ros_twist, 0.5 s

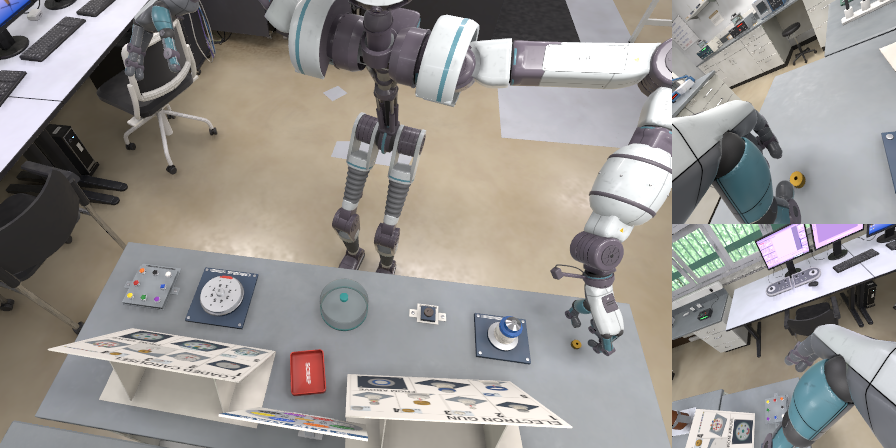R 507 -363 593, 73 23 -64, 1 -94 -33, 119, tips 21 -14 152, 30 130 154, 6 130 155. L 438 749 57, 3 3 -100, -68 -73 -4, 20, tips 24 -30 133, 25 -87 135, 9 -54 93. Camera 1058 344 1104, -53 -26 -81, -42 91 -2

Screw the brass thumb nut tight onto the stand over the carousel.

right_twist: {linear: {x: 0.000, y: 0.000, z: 0.000}, angular: {x: 0.00, y: 0.00, z: 0.00}}
right_gripper: {position: 0.119}
right_thumb: {thumb_x: 0.000, thumb_y: 0.000, thumb_z: 0.000}
right_index: {index_x: 0.000, index_y: 0.000, index_z: 0.000}
right_middle: {middle_x: 0.000, middle_y: 0.000, middle_z: 0.000}
left_twist: {linear: {x: -0.001, y: 0.005, z: -0.048}, angular: {x: 0.00, y: 0.00, z: 0.03}}
left_gripper: {position: 0.020}
left_thumb: {thumb_x: 0.000, thumb_y: 0.000, thumb_z: 0.000}
left_index: {index_x: 0.000, index_y: 0.000, index_z: 0.000}
left_middle: {middle_x: 0.000, middle_y: 0.000, middle_z: 0.000}
